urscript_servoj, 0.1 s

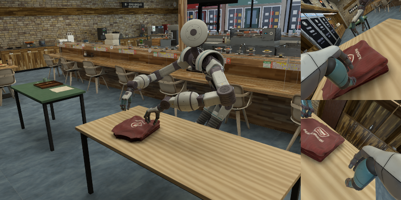R joints 72 49 -58 100 64 -44 -1, 761 -148 103, 12 13 -98, 71 68 17, 36, tips 21 29 153, 30 86 154, 6 86 155. L joints 60 72 -56 117 74 -31 -8, 618 264 106, 13 -15 -98, -68 70 -20, 28, tips 21 -34 153, 30 -83 154, 6 -82 154. Torso joints 450. Base. Camera 1092 2137 909, -23 -92 -30, -97 25 -4
servoj([1.2509, 0.8492, -1.0100, 1.7524, 1.1085, -0.7688, -0.0203]) # right
rq_move(177) # right
set_thumb([0.021, 0.029, 0.153]) # right
set_index([0.030, 0.086, 0.154]) # right
set_middle([0.006, 0.086, 0.155]) # right
servoj([1.0449, 1.2556, -0.9710, 2.0394, 1.2845, -0.5459, -0.1333]) # left
rq_move(194) # left
set_thumb([0.021, -0.034, 0.153]) # left
set_index([0.030, -0.083, 0.154]) # left
set_middle([0.006, -0.082, 0.154]) # left
set_torso([0.450])
set_base([0.000, 0.000, 0.0000])

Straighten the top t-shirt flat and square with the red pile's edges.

rq_move(178) # right
set_thumb([0.021, 0.030, 0.153]) # right
servoj([1.0489, 1.2386, -0.9754, 2.0494, 1.2325, -0.5911, -0.0845]) # left
set_middle([0.006, -0.083, 0.154]) # left
set_base([0.000, 0.000, 0.0001])
